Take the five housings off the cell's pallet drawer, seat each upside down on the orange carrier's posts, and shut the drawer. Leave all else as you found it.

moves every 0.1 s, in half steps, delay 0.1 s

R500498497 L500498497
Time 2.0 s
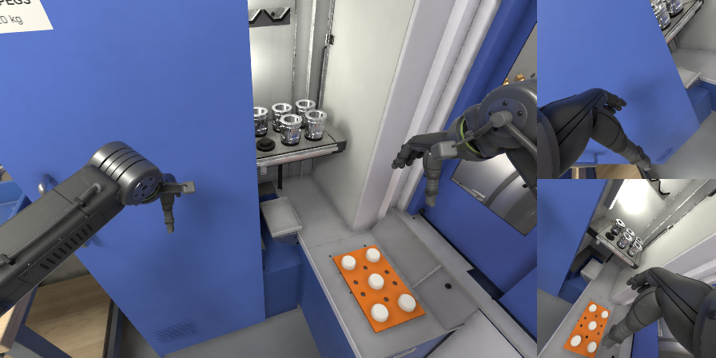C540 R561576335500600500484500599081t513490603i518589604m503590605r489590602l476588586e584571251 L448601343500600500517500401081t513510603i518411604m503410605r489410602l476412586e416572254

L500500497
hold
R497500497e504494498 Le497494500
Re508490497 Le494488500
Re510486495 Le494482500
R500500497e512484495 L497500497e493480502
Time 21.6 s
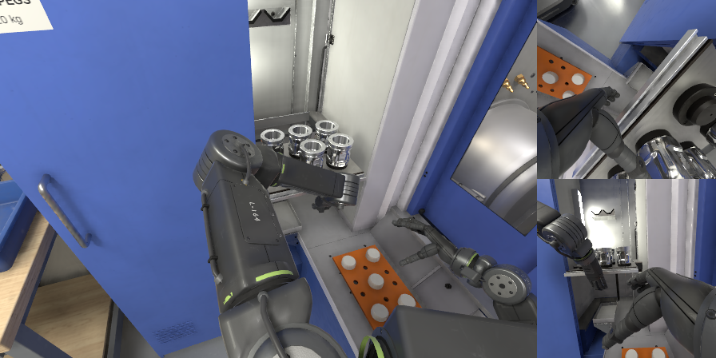C540 R578636348422556529506461592081t513490603i518589604m503590605r489590602l476588586e625652246 L533634399489516598498401516081t513530590i518391591m503390591r489391589l474396572e481567335

L503490463500502503500t500489508i500512509m500512509r500512509l502511510
L507484446500506506500t500492506i500505504m500505504r500506504l500504503
L507470440497516516500i500505503m500505503r500504502l500502501e489466491
L503456447495526527500t500496502m500504502e492450488
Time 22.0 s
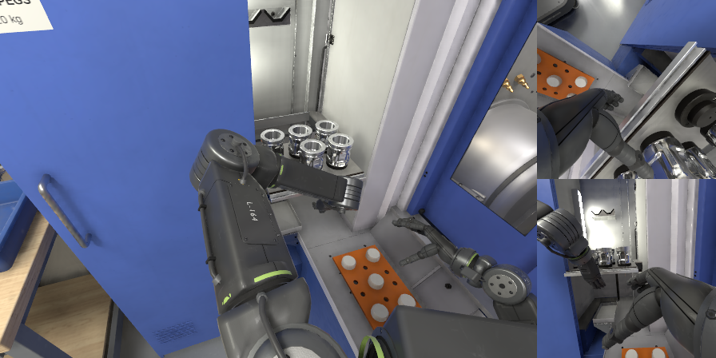C540 R578637348422556529506461592081t513490603i518589604m503590605r489590602l476588586e625652246 L533633393490516598500401516081t513519599i518403600m503402600r490403598l476407582e480566334

L498442459492538540500t500496501i500506502m500505502r500502501
L496434471491546550500t500498500i500501500m500502501
L495428478490552555500l500500501
L494426482490554558500
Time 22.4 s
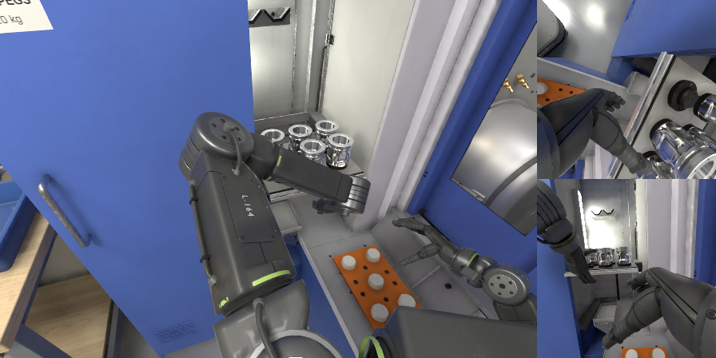C540 R578636348422556529506461592081t513490603i518589604m503590605r489590602l476588586e625652246 L534624385507519598524404517081t513514601i518408602m503406603r490405599l476408582e478556331

L496424483490554558500i500499500e494424466
L496422483490554558500
L495426490489554559500
L493434502488554558500l500499499
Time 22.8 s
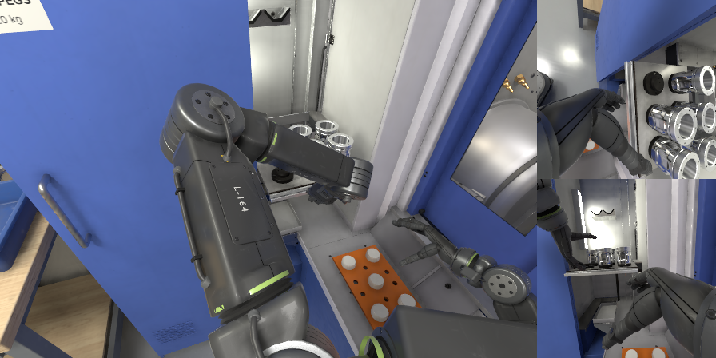C540 R578636348422556529506461592081t513490603i518589604m503590605r489590602l476588586e625651246 L534611382530531590559420508081t513515600i518406601m503406603r490405599l476408583e476543325

L487448521489554556500e491468474
L482460540489554556500e486490486
L477470554490554558500l500499499e484510497
L475476563490554558500e485520505
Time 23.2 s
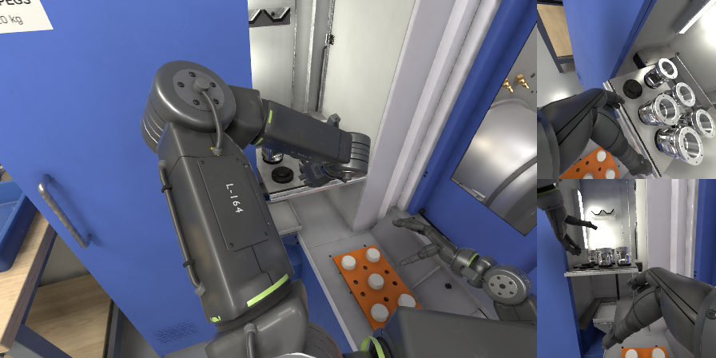C540 R578636347422556529506461592081t513490603i518589604m503590605r489590602l476588586e625651246 L532602384544551574583445488081t513515600i518406601m503406603r490405599l477409584e474536320

L475478566492554556500e487528510
L477478567492554556500e495522512
L478478566492554556500l499498499e498526514
L480478564491552553500e507520516
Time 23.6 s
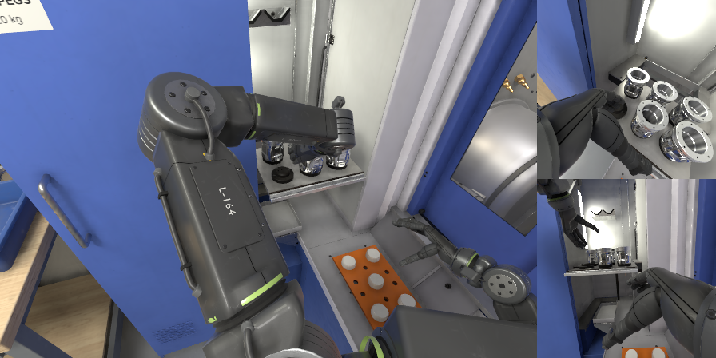C540 R578637348422556529506461592081t513490603i518589604m503590605r489590602l476588586e625652246 L528599396544570555589474462081t513515600i518406601m503406603r490405599l477410584e472540321

L482482555492544546500l499498498e507524516
L486486541496534536500e507520514
L492492525497522521500l500498499
Ll500498499
